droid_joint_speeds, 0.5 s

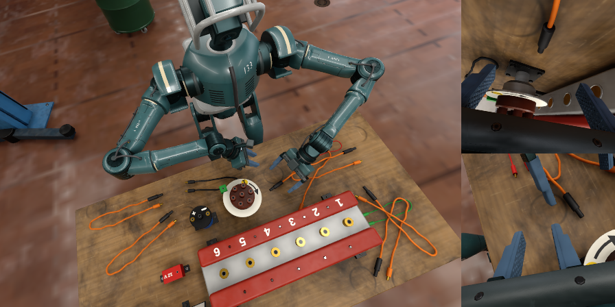R joints 89 44 -96 132 -107 48 -168, 353 -3 929, 17 61 -77, 98 -18 8, 35. L joints 89 50 -104 111 -78 38 -26, 450 74 887, 15 -65 -75, 98 22 0, 105. Torso joints 346. Base. Camera 662 -157 1711, -43 9 -90, 34 94 -7

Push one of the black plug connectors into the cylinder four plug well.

[0.00, 0.00, 0.00, 0.00, 0.00, 0.00, 0.00, 0.68, -0.08, -0.02, -0.03, -0.04, -0.05, -0.07, -0.03, 0.61, 0.000, 0.000, 0.000, 0.000]
